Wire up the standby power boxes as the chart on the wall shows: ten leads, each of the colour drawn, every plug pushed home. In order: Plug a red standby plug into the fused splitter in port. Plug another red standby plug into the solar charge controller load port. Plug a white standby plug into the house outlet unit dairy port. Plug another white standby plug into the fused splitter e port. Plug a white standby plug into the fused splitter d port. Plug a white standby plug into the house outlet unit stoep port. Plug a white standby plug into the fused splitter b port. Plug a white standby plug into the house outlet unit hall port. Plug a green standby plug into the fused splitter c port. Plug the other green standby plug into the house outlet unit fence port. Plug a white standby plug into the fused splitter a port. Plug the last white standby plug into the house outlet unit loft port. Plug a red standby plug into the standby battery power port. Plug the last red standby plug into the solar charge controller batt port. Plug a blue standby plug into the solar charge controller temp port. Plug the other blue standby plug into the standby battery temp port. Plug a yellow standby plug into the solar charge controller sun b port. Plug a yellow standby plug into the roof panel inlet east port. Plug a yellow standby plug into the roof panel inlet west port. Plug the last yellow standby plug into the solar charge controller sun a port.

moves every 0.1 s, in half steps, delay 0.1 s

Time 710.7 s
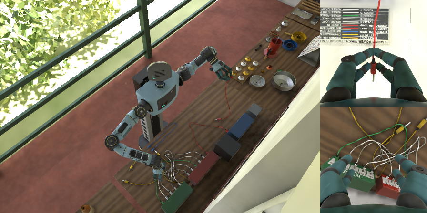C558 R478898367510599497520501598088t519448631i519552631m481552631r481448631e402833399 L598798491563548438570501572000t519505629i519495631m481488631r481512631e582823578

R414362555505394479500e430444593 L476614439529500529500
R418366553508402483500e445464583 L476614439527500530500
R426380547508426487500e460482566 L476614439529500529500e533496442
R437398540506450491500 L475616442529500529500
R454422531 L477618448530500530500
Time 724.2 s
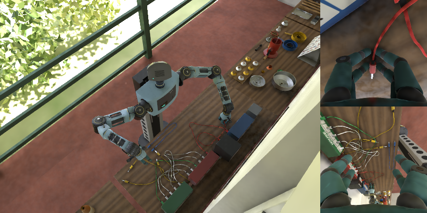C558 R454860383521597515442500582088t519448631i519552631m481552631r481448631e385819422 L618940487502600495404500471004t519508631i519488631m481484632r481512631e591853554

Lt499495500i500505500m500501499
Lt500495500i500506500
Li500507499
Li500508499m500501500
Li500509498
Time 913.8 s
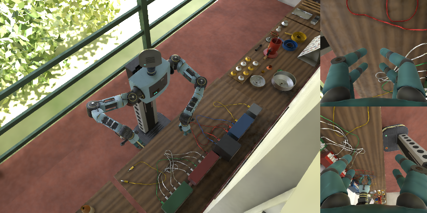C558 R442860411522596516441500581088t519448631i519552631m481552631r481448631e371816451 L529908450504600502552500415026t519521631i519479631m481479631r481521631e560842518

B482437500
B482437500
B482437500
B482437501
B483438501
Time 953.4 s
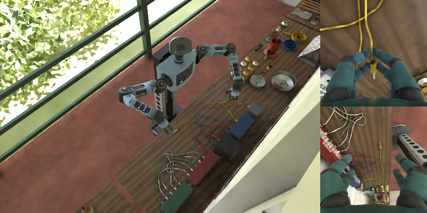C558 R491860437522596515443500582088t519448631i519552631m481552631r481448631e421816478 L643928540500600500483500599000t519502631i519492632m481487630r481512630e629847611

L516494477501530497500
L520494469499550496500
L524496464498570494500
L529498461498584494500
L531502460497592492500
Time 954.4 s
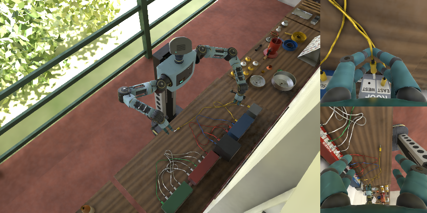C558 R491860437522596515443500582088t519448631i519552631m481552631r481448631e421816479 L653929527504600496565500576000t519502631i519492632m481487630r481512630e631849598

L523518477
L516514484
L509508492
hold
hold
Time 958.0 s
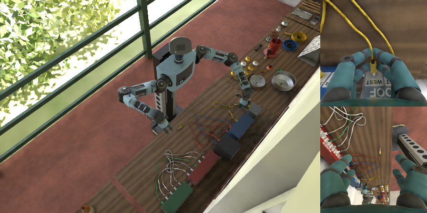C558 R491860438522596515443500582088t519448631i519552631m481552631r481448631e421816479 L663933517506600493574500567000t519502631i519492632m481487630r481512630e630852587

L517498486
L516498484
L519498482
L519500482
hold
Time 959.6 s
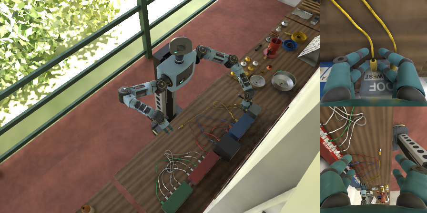C558 R491860437522596515443500582088t519448631i519552631m481552631r481448631e421816478 L666932514506600493574500567023t519519631i519480631m481480631r481520631e630853583

L459434535500502500500e512466562
L423438540501508502500i500501500m500501500e510462573
L385450534501518502500i500501500
L357466514502536503500
L343474492505552504500
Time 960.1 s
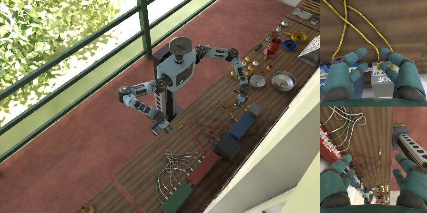C558 R491860437522596515443500582088t519448631i519552631m481552631r481448631e421816479 L653921520507600493578500563026t519521631i519478631m481479631r481522631e632847595

L337480480506568506500
L337480472508580504500
L336482471508586504500
L336480471509590503500e500500432
L336480471508590502500
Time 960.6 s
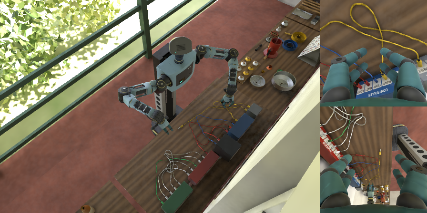C558 R491860437522596515443500582088t519448631i519552631m481552631r481448631e421816478 L621917515502600495598499518026t519521631i519479631m481479631r481522631e632846593

L336480471508590502500
L336480471508590502500
L337480470507588500500
L337480470506588498500
L337482470506586498500
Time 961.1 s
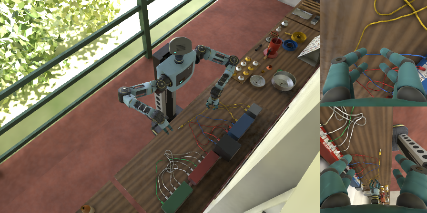C558 R491860437522596515443500582088t519448631i519552631m481552631r481448631e421816478 L587913509501600501590500456026t519521631i519479631m481479631r481522631e629847574

L337482472505576497500e435498370
L341480472503564498500
L359482477502544499500
L381484481500526500500
L412488487
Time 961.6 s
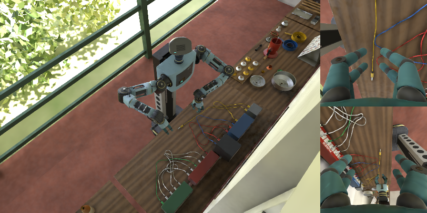C558 R491860437522596515443500582088t519448631i519552631m481552631r481448631e421816478 L556909502504600503561500420026t519521631i519479631m481479631r481522631e616847549

L438492491
L463496496
hold
hold
hold
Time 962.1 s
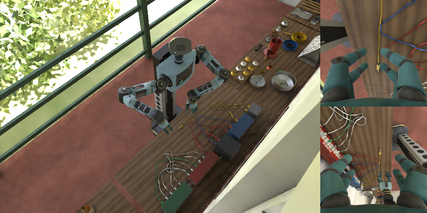C558 R491860437522596515443500582088t519448631i519552631m481552631r481448631e421816478 L546908501504600503558500419026t519521631i519479631m481479631r481522631e608848541

hold
hold
hold
L501498504
hold
L501498504500502500500
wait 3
B500499500
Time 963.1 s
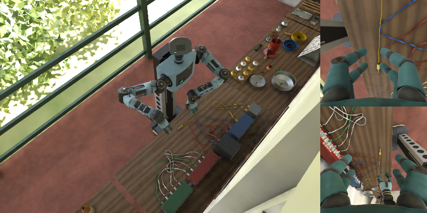C558 R491860437522596515443500582088t519448631i519552631m481552631r481448631e421816478 L546908501504600503558500418026t519521631i519479631m481479631r481522631e608848541

B500492500
B501480501
B502467502
B502459502
B502457501
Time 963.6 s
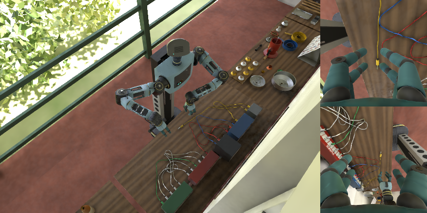C558 R486859430521597515442500582088t519448631i519552631m481552631r481448631e416816472 L540908494503600502558500418026t519521631i519479631m481479631r481522631e603848535

L497500499 B501462501
B501472501
B501486501
hold
hold
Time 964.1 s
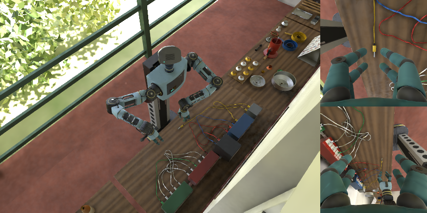C558 R474860418522596516442500582088t519448631i519552631m481552631r481448631e405816459 L529908482504600503558500419026t519521631i519479631m481479631r481522631e592848523

hold
hold
hold
hold
hold
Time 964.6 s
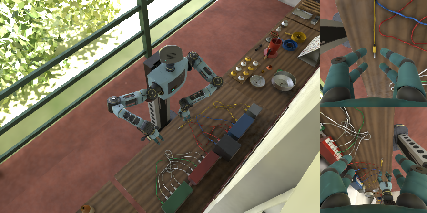C558 R475860418522596516442500582088t519448631i519552631m481552631r481448631e405816459 L529908482504600503558500419026t519521631i519479631m481479631r481522631e591848523

hold
hold
hold
hold
L501518502
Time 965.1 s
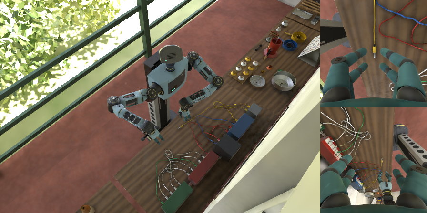C558 R475860419522596516442500582088t519448631i519552631m481552631r481448631e405816459 L530908482504600503558500419026t519521631i519479631m481479631r481522631e591848523

L504540502
L507570503
L507590503
L504594502500498500500
L504586502
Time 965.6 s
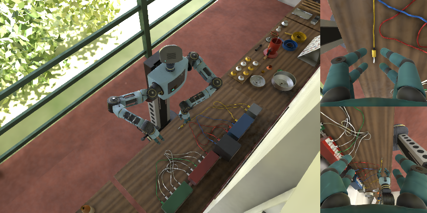C558 R475860419522596516442500582088t519448631i519552631m481552631r481448631e405816459 L530920482504600503558500419026t519521631i519479631m481479631r481522631e591852524

L504568502
L504550502
hold
L501512502499500498500
L499504503
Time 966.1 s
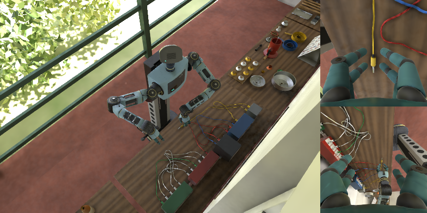C558 R475860419522596516442500582088t519448631i519552631m481552631r481448631e405816459 L531931482504600503559500419026t519521631i519479631m481479631r481522631e589858525

hold
hold
hold
L500508500
L498516497
L497528495
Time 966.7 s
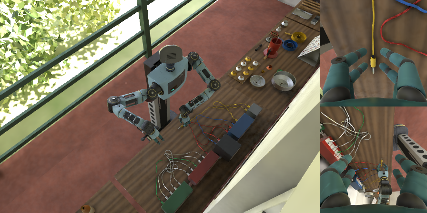C558 R475860419522596516442500582088t519448631i519552631m481552631r481448631e405816459 L531932482505600503559500419026t519521631i519479631m481479631r481522631e588858524

L497534495498500501500
L499532498
L500528500
L499520503
L499514503
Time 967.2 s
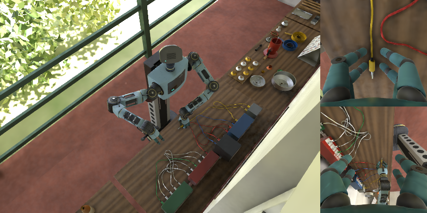C558 R475860418522596516442500582088t519448631i519552631m481552631r481448631e405816459 L530938481504600503559500419026t519521631i519479631m481479631r481522631e586861524

L499508503
hold
hold
Lt500495500i500505500m500504501r500496501
hold
Lt500495500i500505500m500504500r500496500
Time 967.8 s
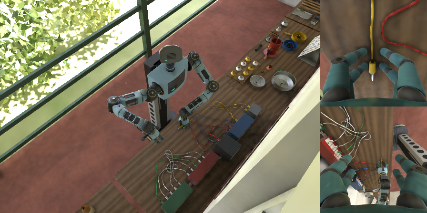C558 R475860419522596516442500582088t519448631i519552631m481552631r481448631e405816459 L530940481504600503559500419024t519520631i519480631m481480631r481521631e586862525

Lt500495500i500505500m500506500r500494500
Lt500495500i500505500r500494500
Lt500495500i500505500m500506500r500495500
Lt500495500i500505500m500506500r500495500
Lt500495500i500505500m500506500r500494500
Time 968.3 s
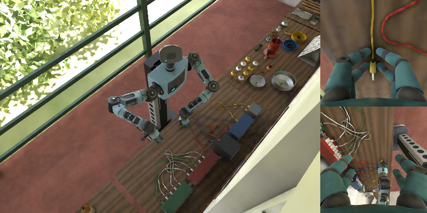C558 R475860419522596516442500582088t519448631i519552631m481552631r481448631e405816459 L530940481503600503559500419008t519512631i519487631m481484632r481514631e586862525

Lt500495500i500505500m500502499r500499500
Lt500495500i500505500
Lt500494500i500506500
Lt500493499i500507499
Li500508499m500501500
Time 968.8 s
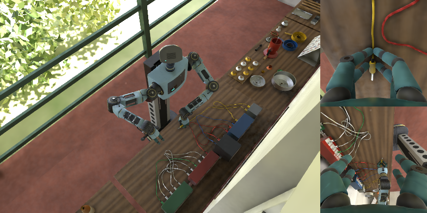C558 R475860419522596516442500582088t519448631i519552631m481552631r481448631e405816459 L530940481503600503559500419000t519506632i519491632m481483631r481512631e586862525

Lt500492496i500511495m500509497r500492497
Lt500484491i500523487m500521491r500480490
Lt500477486i500533478m500531484r500470483
Lt500477485i500535476m500532482r500469481
Lt500478486
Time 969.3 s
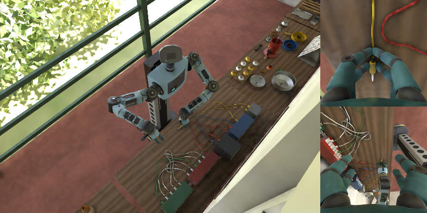C558 R475860419522596516442500582088t519448631i519552631m481552631r481448631e405816459 L530940481504600503559500419000t519504632i519492633m481486631r481510631e586862524

hold
L501494502
L504482502
L512462504
L524440508500498500500
L551430514500492500500
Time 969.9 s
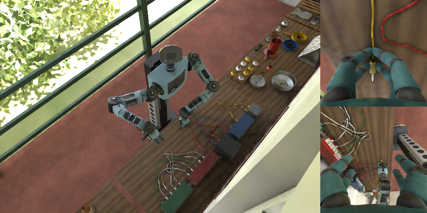C558 R475860418522596516442500582088t519448631i519552631m481552631r481448631e405816459 L531938481504600503559500419000t519503632i519493632m481486631r481510631e587861525

L579428521500484500500
L605436528502470499500
L620446532502456499500e578456573
L627458538502442499500e573462583
L629472546502432499500e566472595
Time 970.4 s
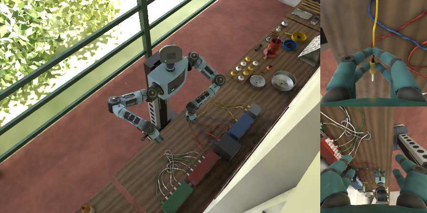C558 R475860419522596516442500582088t519448631i519552631m481552631r481448631e405816459 L547924485504600503570500428000t519503631i519493632m481486631r481510631e600853534

L631484552502424499500
L630496557502422499500
L629504560502420499500
L629508563502420499500
L629508563502420499500
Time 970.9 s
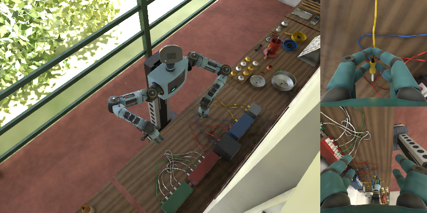C558 R475860419522596516442500582088t519448631i519552631m481552631r481448631e405816459 L573921494501600505596500472000t519503631i519493632m481486631r481510631e612849555

L627508564502422499500
L627508564502422499500
L627508564502422499500
L628510561502422499500e500482572
L628510561502424499500
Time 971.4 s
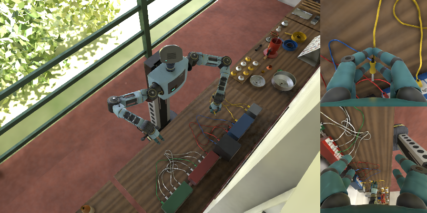C558 R475860419522596516442500582088t519448631i519552631m481552631r481448631e405816459 L599923506498600506596500527000t519503631i519493632m481486631r481510631e615847576

L630512550502430499500
L632516532500440500500
L625524503500456500500i500534477
L611530471499472498500
L591532453
